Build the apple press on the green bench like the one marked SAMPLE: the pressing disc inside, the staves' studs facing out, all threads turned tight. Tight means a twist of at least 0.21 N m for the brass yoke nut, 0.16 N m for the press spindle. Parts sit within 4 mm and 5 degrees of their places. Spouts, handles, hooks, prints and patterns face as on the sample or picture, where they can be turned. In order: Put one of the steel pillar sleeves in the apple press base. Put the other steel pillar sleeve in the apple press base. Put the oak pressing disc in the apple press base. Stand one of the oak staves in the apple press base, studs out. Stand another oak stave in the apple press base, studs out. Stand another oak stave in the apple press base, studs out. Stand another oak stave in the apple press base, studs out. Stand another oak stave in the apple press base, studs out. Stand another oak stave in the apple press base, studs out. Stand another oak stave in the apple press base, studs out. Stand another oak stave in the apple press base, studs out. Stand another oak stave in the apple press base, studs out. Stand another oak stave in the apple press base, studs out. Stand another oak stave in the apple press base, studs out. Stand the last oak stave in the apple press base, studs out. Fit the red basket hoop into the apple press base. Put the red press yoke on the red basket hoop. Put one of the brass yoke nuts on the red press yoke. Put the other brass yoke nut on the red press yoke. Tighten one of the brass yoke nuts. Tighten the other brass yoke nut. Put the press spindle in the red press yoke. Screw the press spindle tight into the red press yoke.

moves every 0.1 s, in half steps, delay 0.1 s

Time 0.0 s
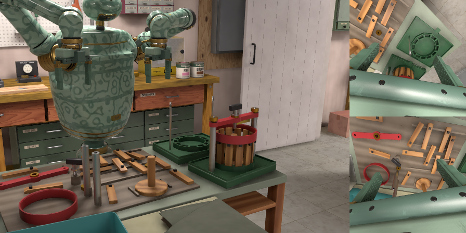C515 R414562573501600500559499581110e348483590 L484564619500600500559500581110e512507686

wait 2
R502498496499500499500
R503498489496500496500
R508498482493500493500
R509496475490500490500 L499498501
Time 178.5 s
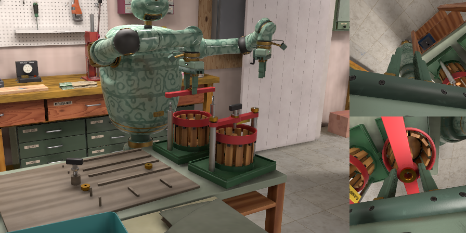C515 R517580631500600501446499584042e459526588 L600570682500600500455500411024e591540750

hold
hold
hold
R499496501
R499498501
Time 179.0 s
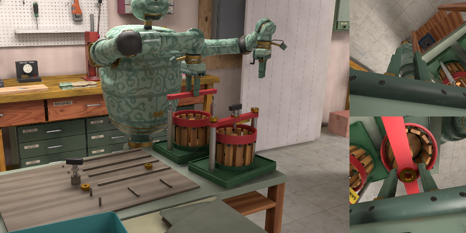C515 R518581631500600501446500584042e459527588 L600570682500600500455500411024e591540750

R497502503501500499500
R497506503
R497508503
R497510503
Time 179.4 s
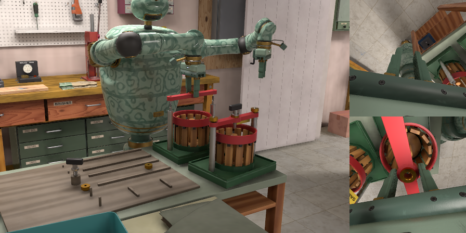C515 R518583631501600501446499584042e459528587 L600570682500600500455500411024e591540750

R497514503
R499518501
R499520501
R499522501
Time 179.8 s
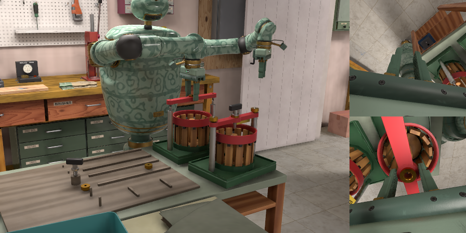C515 R518587631501600501446499584042e460531587 L600570682500600500455500411024e591540750

R499522501
R499520501
R499512501
R499504501
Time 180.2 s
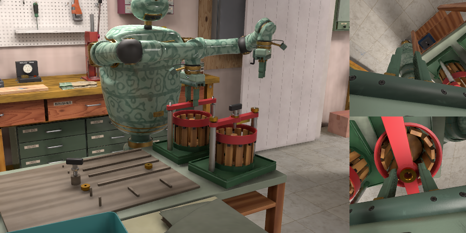C515 R518592631501600501446499584042e460534587 L600570682500600500455500411024e591540750

R499500501
hold
hold
R499500499501500499516
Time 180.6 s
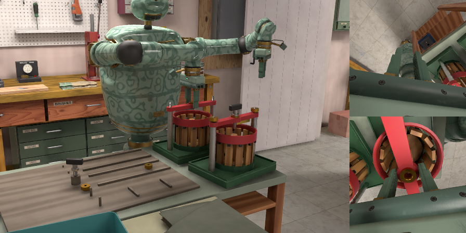C515 R518593631500600501446499584042e460534587 L600570682500600500455500411024e591540750

hold
R499500501
hold
R499496501
R499484501
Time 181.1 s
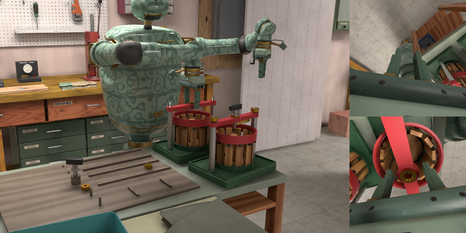C515 R518593631501600502446499584058e460535586 L600570682500600500455500411024e591540750

R499468499499496499500
R492450491499486499500
R481436480499472501487
R463438458499458501500
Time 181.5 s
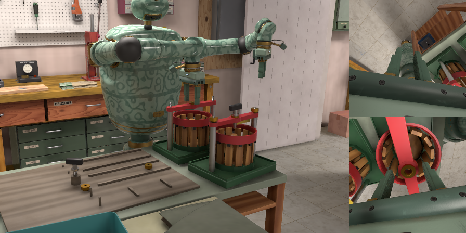C515 R516585630501600501440500580058e457528586 L600570682500600500455500411024e591540750

R446452438499446501500
R426472416499438501500
R415490404499434501500
R409498396499432501500
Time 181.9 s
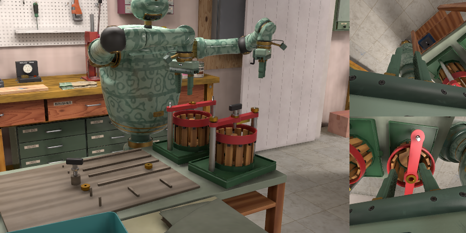C515 R504577616501600501414500551045e437522580 L600570682500600500455500411024e591540750

R408500394499432501500
R409502396499434501500
R413508403498436504500
R427528417498446504500
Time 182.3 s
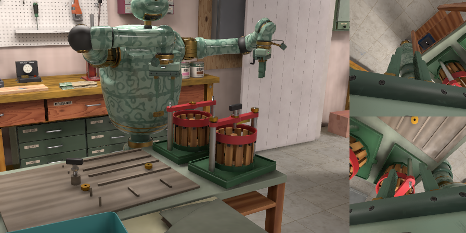C515 R484577592501600501400501499045e412523579 L600570682500600500455500411024e591540750

R442552433499458501500
R463584458499474501500
R479610478499486501500
R492628494
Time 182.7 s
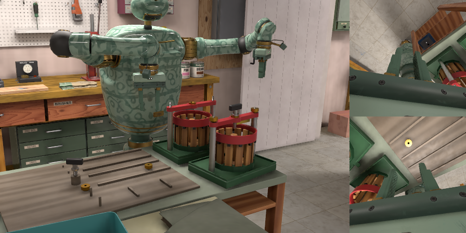C515 R476594582500600501403500477045e404531579 L600570682500600500455500411024e591540750

R497630500
R499622501
R499606501e517544495
R499576501e513528496
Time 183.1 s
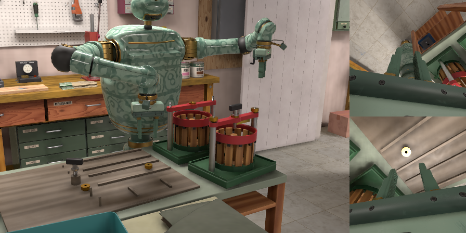C515 R475616582499600501403500477045e407542578 L600570682500600500455500411024e591540750

R501546501499500499500
R500522500
hold
hold
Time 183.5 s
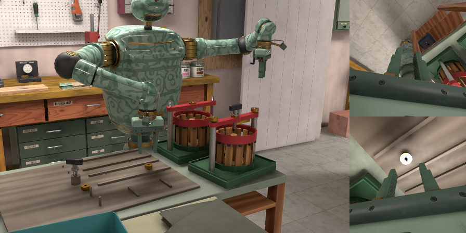C515 R475625582500600500403500477045e408545577 L600570682500600500455500411024e591540750

hold
R501506499500496500500
R503514497500490500500
R503526497500484500500
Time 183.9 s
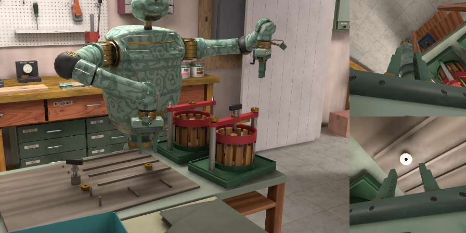C515 R476626581500600500403500475045e408545577 L600570682500600500455500411024e591540750

R504534496500482500500
R503540494500482500500
R503540494500486500500
R500534497500492500500
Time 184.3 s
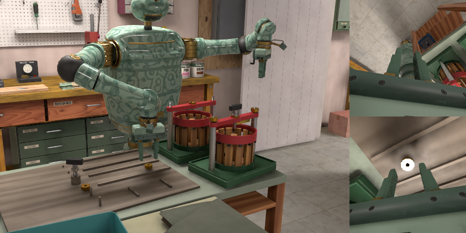C515 R476633580500600500407500464045e411549577 L600570682500600500455500411024e591540750

R500524500
R500512500
R500506500
R500502500
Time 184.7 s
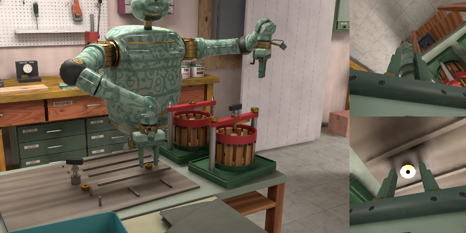C515 R477638580500600500408500461045e412551577 L600570682500600500455500411024e591540750

hold
R500500500499500499460
R499500501500500500460
R499498501500500500460
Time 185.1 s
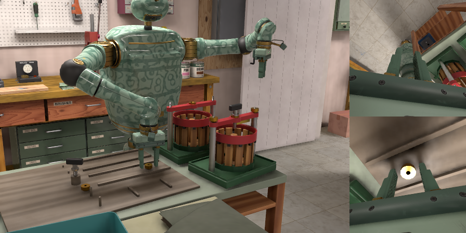C515 R477638580500600500408500461029e412551577 L600570682500600500455500411024e591540750

R500498500500500500490
R500498500500500500490
R500500500500500500490
hold
hold
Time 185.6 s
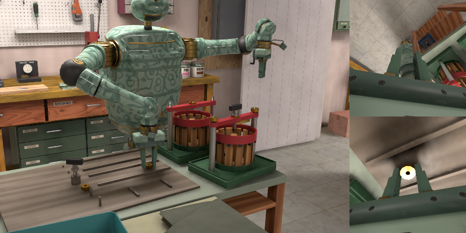C515 R477638580500600500408500461029e412551577 L600570682500600500455500411024e591540750

R499498501
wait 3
R500484500
R501466501
R503438503500498500500
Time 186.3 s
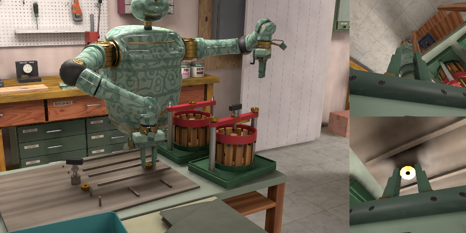C515 R477636580500600500408500461029e411549577 L600570682500600500455500411024e591540750

R507412507500496500500
R519394520500494500500
R532386533500492500500e518440499
R548386548501492501500
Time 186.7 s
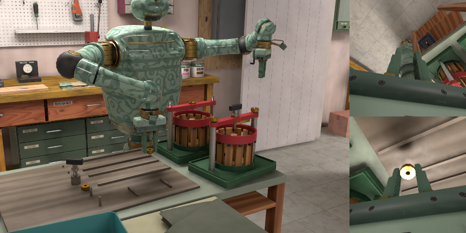C515 R480615584501600499409500458029e411539577 L600570682500600500455500411024e591540750

R559392560501492501500
R563396567501492501500
R565398568500490500500
R567406571501490499500
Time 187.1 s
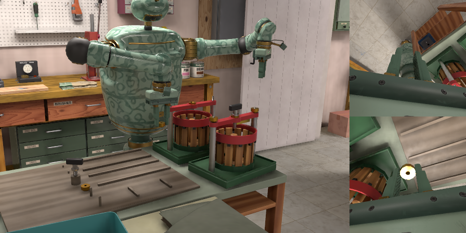C515 R491596595500600500412499453029e424528578 L600570682500600500455500411024e591540750

R572418573501492499500
R579438580500492500500
R584458586500492500500
R589480594501490499500
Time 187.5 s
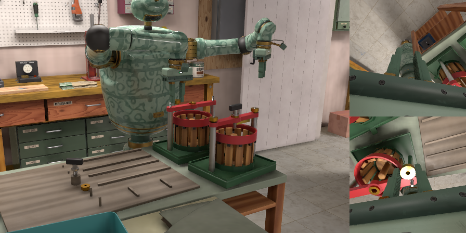C515 R509580613499600499415499447029e444520583 L600570682500600500455500411024e591540749

R594494596501490499500
R595502597500492497500
R594504596500492497500
R585504590500492497500
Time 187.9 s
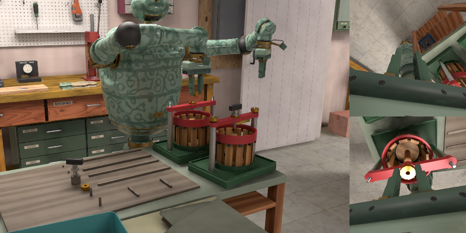C515 R526579631499600500419499442029e467520595 L600570682500600500455500411024e591540749

R573502577500492497500
R552502552
R533502532
R515502513
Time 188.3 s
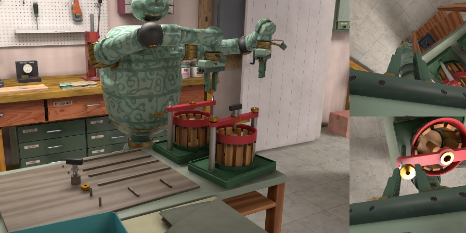C515 R540580646500600500421500438029e479521606 L600570682500600500455500411024e591540750

R506500503500498500500
hold
R499498499500500500500
hold
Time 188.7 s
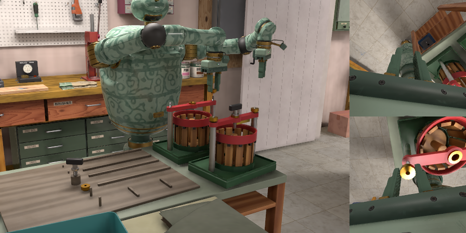C515 R541580647500600500422500438029e480521607 L600570682500600500455500411024e591540750

R497502500
R499504501
R500508500
R501510501
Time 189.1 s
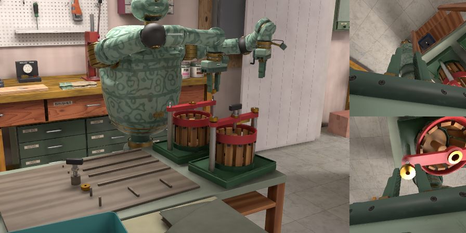C515 R541581646500600500422500438029e480521607 L600570682500600500455500411024e591540750

R499512501
R499512501
R499514501
R499514501
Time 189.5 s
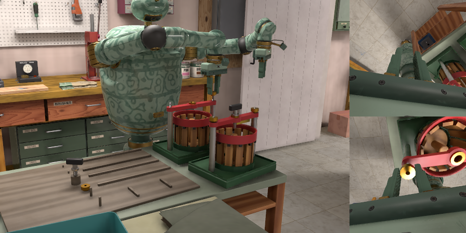C515 R541583647500600500421500438029e480523607 L600570682500600500455500411024e591540750

R499516501
R500516500503500500500
R500514500
R500508500500500500500
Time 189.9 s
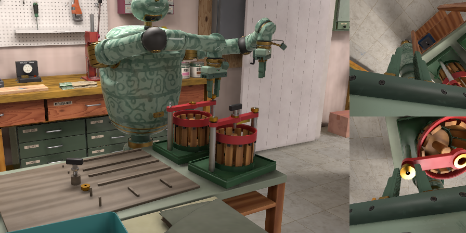C515 R541587647500600501421501438029e481525606 L600570682500600500455500411024e591540750

R499504501
hold
hold
R499504501500500500516
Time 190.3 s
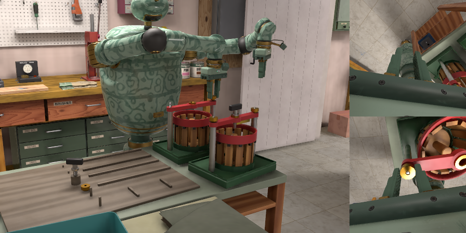C515 R541587647500600501421500438029e481525606 L600570682500600500455500411024e591540750

hold
hold
hold
R499492501
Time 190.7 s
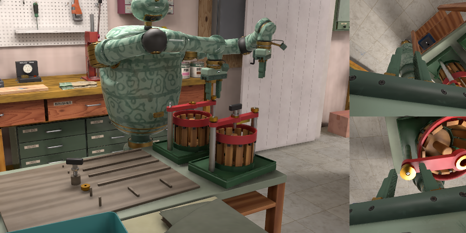C515 R541587647500600501421500438045e481526606 L600570682500600500455500411024e591540750

R500478500500502500500
R500452500500508500500
R499422499500516500500
R497398500500528500500
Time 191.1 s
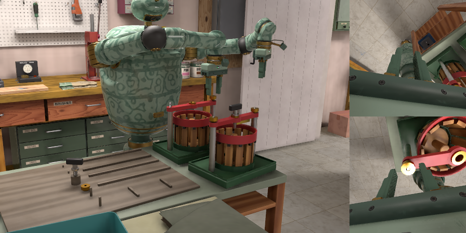C515 R541578646500600501418500443045e480520607 L600570682500600500455500411024e591540750

R497382497500538500500
R489392491500546500500
R475418477500550500500
R456460456500550500500
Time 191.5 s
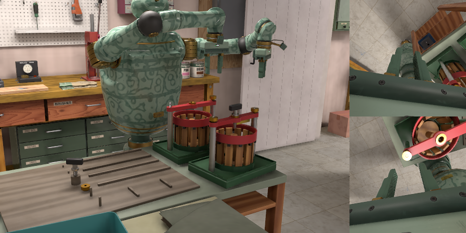C515 R538557644500600501404501471045e475508609 L600570682500600500455500411024e591540750

R437502436500550500500
R423534424501550501500
R415550416500550503500
R412558413500550503500
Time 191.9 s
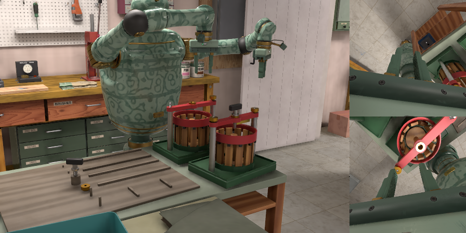C515 R522563627500600501401500511045e460511594 L600570682500600500455500411024e591540750

R412560413499550501500
R410560414499550501500
R409560413500550503500
R410560414501550501500
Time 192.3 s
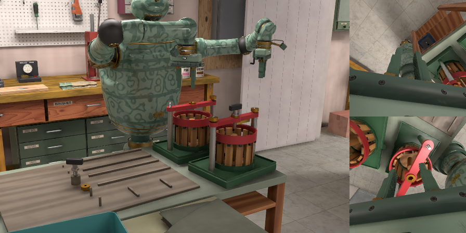C515 R506573611500600500409500542045e439520582 L600570682500600500455500411024e591540750

R412560413500550500500
R410562411499550501500
R410560414499550501500
R410560414500550503500
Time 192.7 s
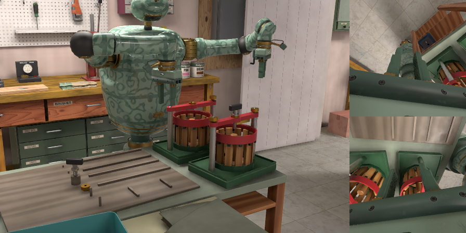C515 R488586593501600500431500572045e416529577 L600570682500600500455500411024e591540750

R410558414500550503500
R413558414499550501500
R413558414499550501500
R412558413499550501500
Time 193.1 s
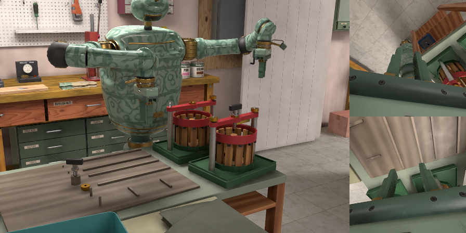C515 R470598575500600501461499592045e397538580 L600570682500600500455500411024e591540750

R413558414499550501500e439522522
R412558413497550500500
R412556413497550500500
R410558411499550501500
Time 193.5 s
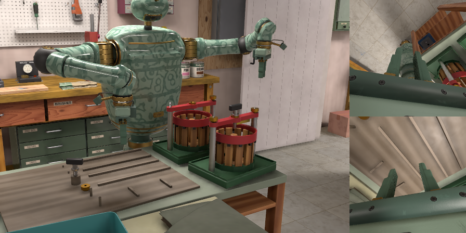C515 R449612554500600501501499600045e386543585 L600570682500600500455500411024e591540750

R415556413499550501500
R417554416499548501500
R426548427497542500500
R442538442497534500500
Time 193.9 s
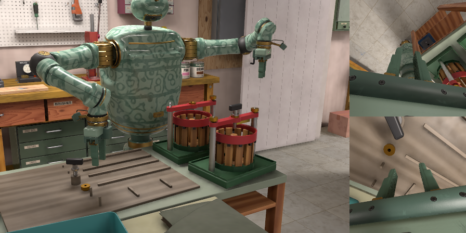C515 R433623538500600501534499594045e383547586 L600570682500600500455500411024e591540750

R463524461497522500500
R482512478499512501500
R495504491
hold
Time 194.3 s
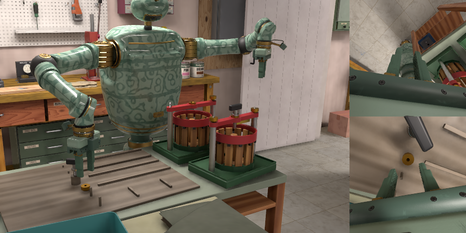C515 R429625534500600500541500591045e384548586 L600570682500600500455500411024e591540750

R500500500
hold
R499502501499502499500
R499508501499506499500
R497520503500512500500
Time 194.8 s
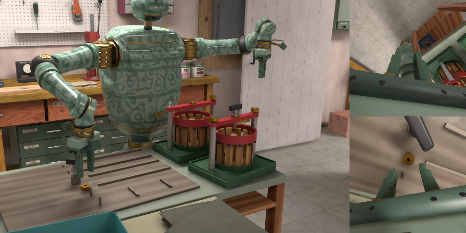C515 R429626534500600499543500590045e384548586 L600570682500600500455500411024e591540750

R498532504500518500500
R496540504500518500500e507508496
R496544504500516500500e509508497
R497538503499512499500
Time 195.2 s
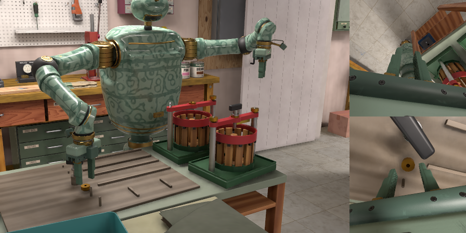C515 R428634534500600500554500584045e385550585 L600570682500600500455500411024e591540750

R499530501
R499520501
R500510500
R500504500
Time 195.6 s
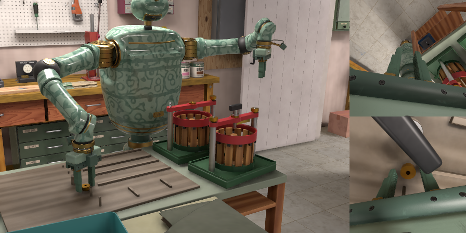C515 R428639534500600500556500583045e386552585 L600570682500600500455500411024e591540750

hold
hold
R500498500500500500460
R500498500500500500460
R500498500500500500466
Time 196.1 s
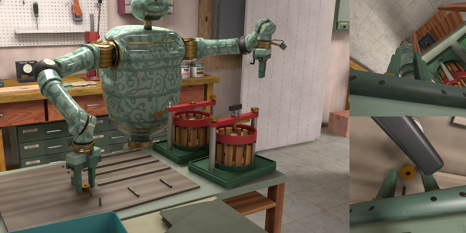C515 R428639534500600499556500583029e387552585 L600570682500600500455500411024e591540750

hold
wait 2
R499486501500498500500
R499470501500492500500
R499446501500476500500
